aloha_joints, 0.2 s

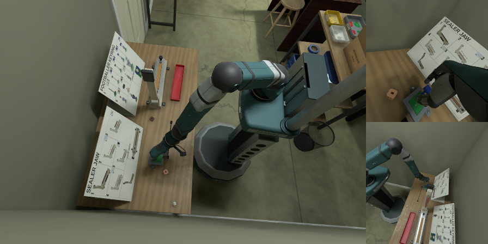R joints -36 55 106 -19 12, 508 352 936, -5 12 -99, 90 44 1, 21, tips 15 22 124, 15 72 125, 7 44 74. Torso joints 816. Base. Camera 422 592 1987, -1 -41 -91, -99 -15 7
[-0.628, 0.958, 1.857, -0.340, 0.216, 0.22, 0.015, 0.022, 0.124, 0.015, 0.072, 0.125, 0.007, 0.044, 0.074, 0.816, 0.000, 0.000, 0.000]

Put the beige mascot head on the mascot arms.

[-0.671, 0.989, 1.851, -0.349, 0.135, 0.22, 0.015, 0.021, 0.124, 0.015, 0.072, 0.125, 0.007, 0.044, 0.074, 0.816, 0.000, 0.000, 0.000]
